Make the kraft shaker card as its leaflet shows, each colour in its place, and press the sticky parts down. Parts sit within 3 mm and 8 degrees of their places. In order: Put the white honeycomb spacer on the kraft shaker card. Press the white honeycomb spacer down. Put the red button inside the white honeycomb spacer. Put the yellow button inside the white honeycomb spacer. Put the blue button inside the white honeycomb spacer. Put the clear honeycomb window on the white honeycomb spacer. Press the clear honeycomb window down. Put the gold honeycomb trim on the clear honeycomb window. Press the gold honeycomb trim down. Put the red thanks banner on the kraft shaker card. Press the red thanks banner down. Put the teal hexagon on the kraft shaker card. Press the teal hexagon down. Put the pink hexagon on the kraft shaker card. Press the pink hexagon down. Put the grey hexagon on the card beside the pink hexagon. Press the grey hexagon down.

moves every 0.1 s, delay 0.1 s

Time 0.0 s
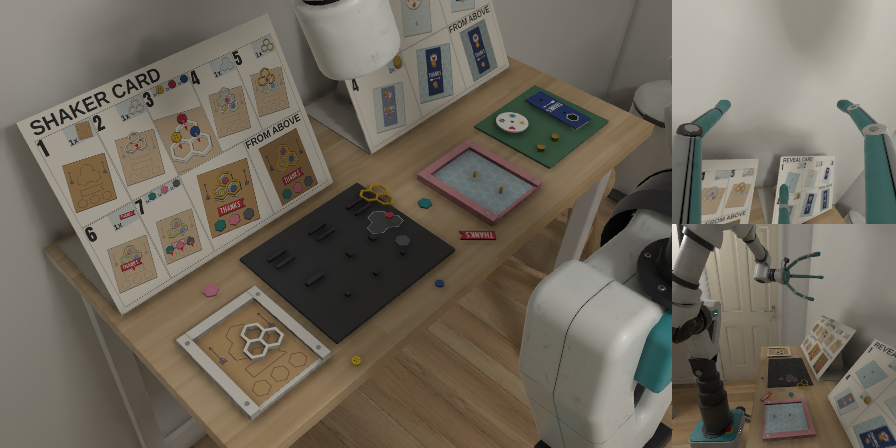C545 R486582460478507597597510522175t500404700i583548700m417548700e575541426

R500499498
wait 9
R500500497498500500500t500506500i495497500m505497500
R499501496495500499500t500512500i490494500m510494500
R499504494490499499500t500512500i490494500m510494500
R499507492486498498500t500511500i491495500m509495500
R499511490482496499500t500511500i490495500m510495500
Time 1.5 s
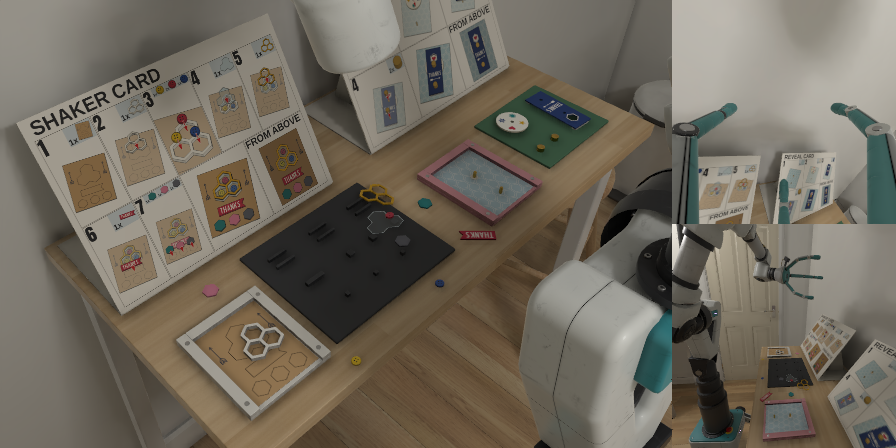C545 R486583459478512597597510521156t500416700i573542700m427542700e576542427

R498513488481495501500t500511500i491495500m509495500
R498516487481493504500t500511500i491495500m509495500
R498518486482491506500t500511500i491494500m509494500
R498518485482490508500t500511500i491494500m509494500
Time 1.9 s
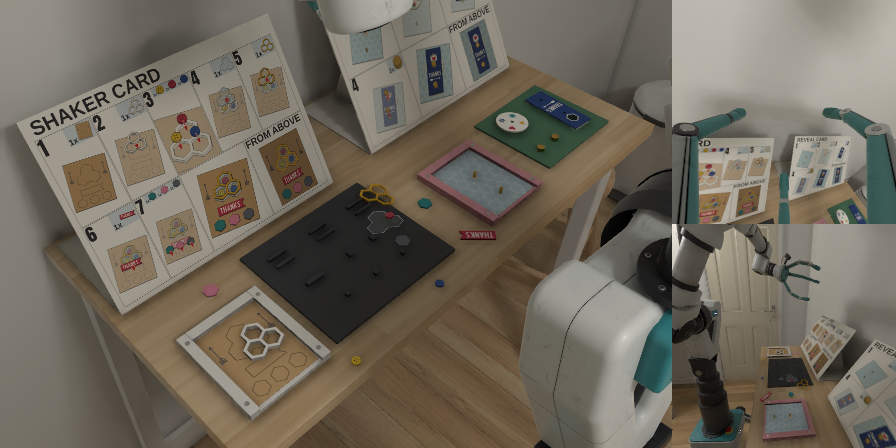C545 R485589456472531591596516524128t500430700i561536700m439536700e579544433

R498518485482490508500t500511500i490494500m510494500
R498519485481490507500t500511500i490495500m510495500
R498521485481490506500t500511500i490495500m510495500
R497522484480490506500t500512500i490494500m510494500
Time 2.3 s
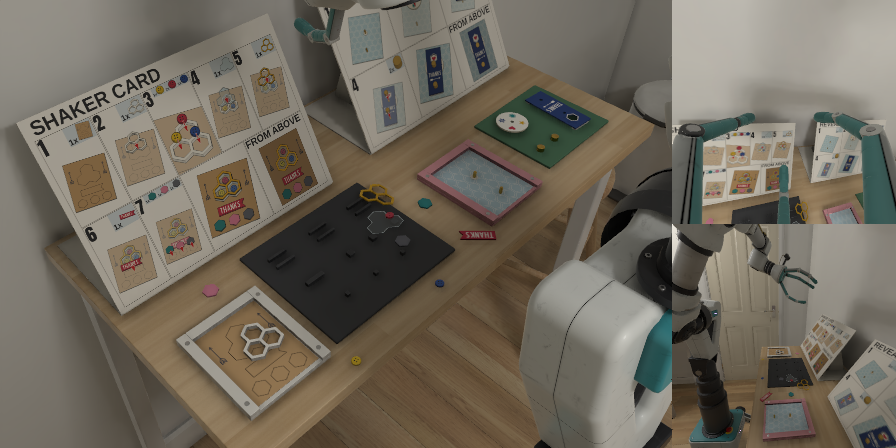C545 R483596451460546579591529530098t500446700i549528700m451528700e585549443

R497523483480491506500t500512490i490494496m510494496
R497524482480491506500t500512478i490494485m510494485e517524529
R497525481481490507500t500511471i490494475m510494475
R497527479482490507500t500504487i495497482m505497482
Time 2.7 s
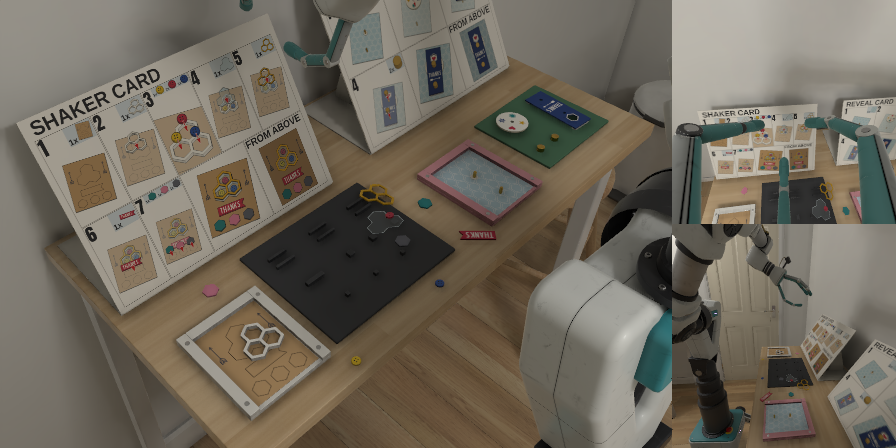C545 R482605445448559562585542531064t500463688i534520693m466520693e590556452

R497530478482489508500t500502491i497499487m503499487
R496535475482489509500t500503498i498499500m502499500
R495539472482489509500t500509494i490494498m510494498
R495544469484490509500t500502500i498499499m502499499e506533524
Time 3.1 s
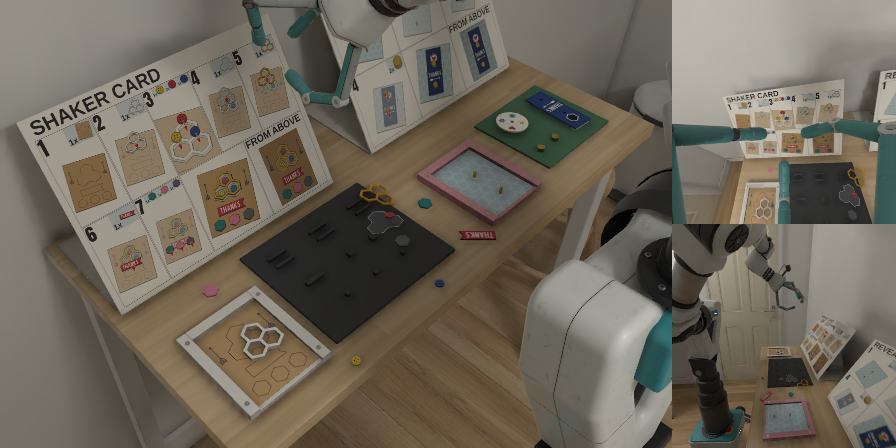C545 R480616437436564543577556530049t500470669i527516673m473516673e595565461

R494548465486491508500t500505496i493496489m507496489e499530520
R494551464489492507500t500495500i505503495m495503495e490526514
R493552462492493504500
R493553462494495501500
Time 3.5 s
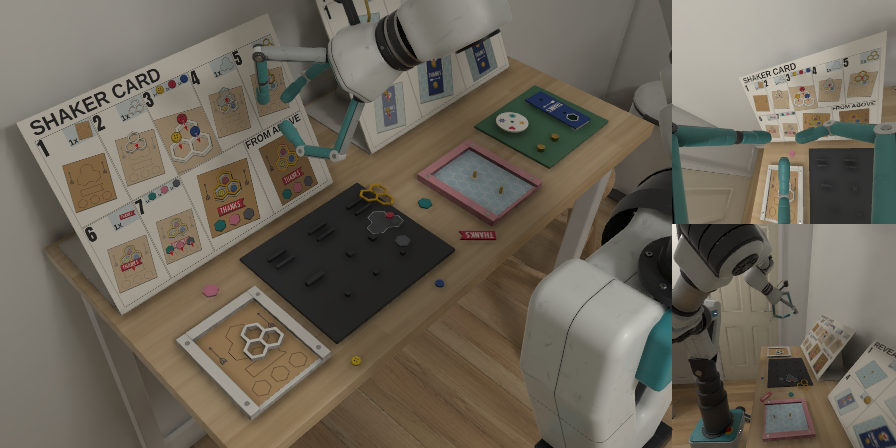C545 R477631426427563525568568528036t500475666i521512666m479512666e594574467

R493552462496496497500
R493552463497497492500e453513493
R493552464498498488500e450510489
R493551467498499484500e449509485
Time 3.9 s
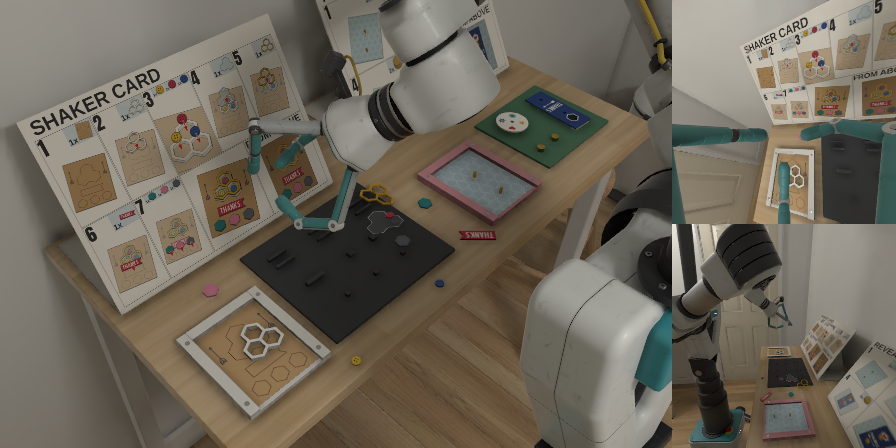C545 R475649413427566518568568527048t500470667i526515668m474515668e581580468

R494549469498499481500
R495545474497499479500
R496542478496499478500
R497538481495499478500
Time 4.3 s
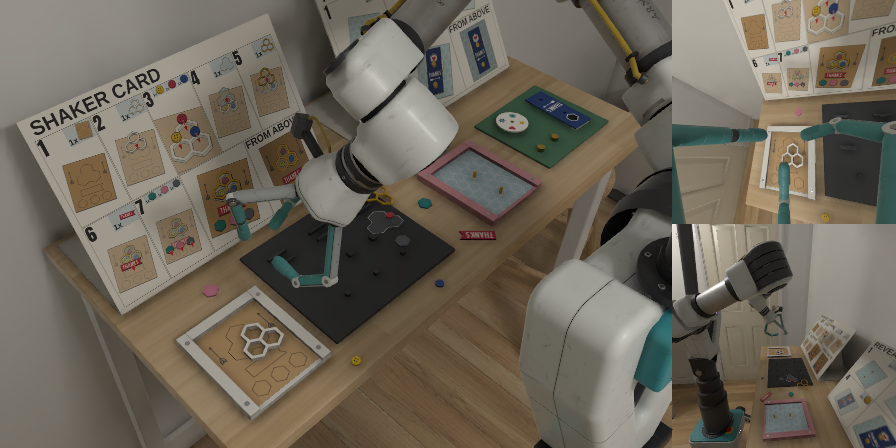C545 R474666403441579515580554526048t500470667i526515668m474515668e564583462

R497535484495499478500
R497531487495499478500
R497528489495499478500
R497524490495500478500
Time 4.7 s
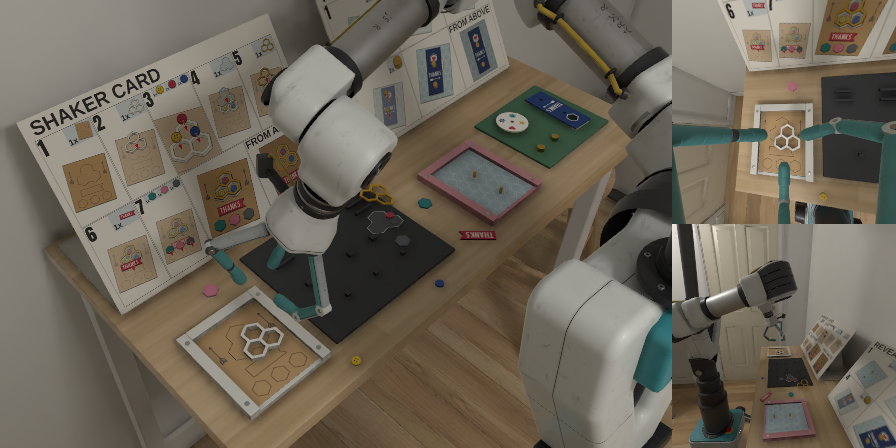C545 R474679398463592510591534524048t500470667i526515668m474515668e552590459

R498522491496500479500
R498522492496500480500
R498522492495499482500
R498520493496499486500
